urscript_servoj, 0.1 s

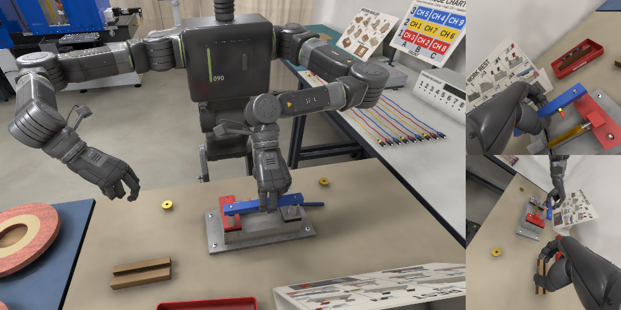R joints 94 73 -95 96 121 -65 -54, 435 -332 187, 0 0 -100, 34 94 0, 32, tips 15 23 125, 23 70 125, 6 71 125, -10 40 66, -22 39 59. L joints 84 20 -89 101 47 -84 82, 499 3 150, 0 0 -100, -100 1 0, 17, tips 15 -31 124, 23 -63 125, 6 -63 125, -11 -43 56, -22 -42 51. Torso joints 379. Base. Camera 895 -127 638, -77 11 -63, 17 98 -3
servoj([1.6466, 1.2756, -1.6531, 1.6685, 2.1041, -1.1419, -0.9477]) # right
rq_move(170) # right
set_thumb([0.015, 0.023, 0.125]) # right
set_index([0.023, 0.070, 0.125]) # right
set_middle([0.006, 0.071, 0.125]) # right
set_ring([-0.010, 0.040, 0.066]) # right
set_little([-0.022, 0.039, 0.059]) # right
servoj([1.4624, 0.3496, -1.5465, 1.7581, 0.8228, -1.4701, 1.4285]) # left
rq_move(210) # left
set_thumb([0.015, -0.031, 0.124]) # left
set_index([0.023, -0.063, 0.125]) # left
set_middle([0.006, -0.063, 0.125]) # left
set_ring([-0.011, -0.043, 0.056]) # left
set_little([-0.022, -0.042, 0.051]) # left
set_torso([0.379])
set_base([0.000, 0.000, 0.0000])

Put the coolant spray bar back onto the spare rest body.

set_thumb([0.014, 0.023, 0.125]) # right
set_index([0.023, 0.069, 0.125]) # right
set_ring([-0.010, 0.040, 0.065]) # right
set_little([-0.021, 0.039, 0.060]) # right
servoj([1.4493, 0.3519, -1.5532, 1.7620, 0.8045, -1.4611, 1.4382]) # left
rq_move(249) # left
set_thumb([0.016, -0.049, 0.118]) # left
set_index([0.022, -0.054, 0.122]) # left
set_middle([0.005, -0.054, 0.121]) # left
